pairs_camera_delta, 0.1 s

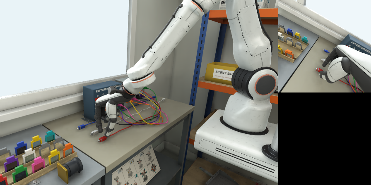R -145 156 755, -16 97 19, -74 -24 63, 9, tips 21 45 177, 22 87 178, 9 62 106, -14 57 94, -30 55 85. Base. Camera 427, 6 -95 -30

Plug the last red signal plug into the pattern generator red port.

position x=-3 y=+15 z=+2 rotation rx=+0.0 ry=+0.3 rz=+0.2 grip=+1 thumb thumb_x=+0 thumb_y=+0 thumb_z=+0 index index_x=+0 index_y=+1 index_z=+1 middle middle_x=+0 middle_y=+0 middle_z=+0 ring ring_x=+0 ring_y=+0 ring_z=+0 little little_x=+0 little_y=+0 little_z=+0 | base forward=+0 left=+0 turn_left=+0.0
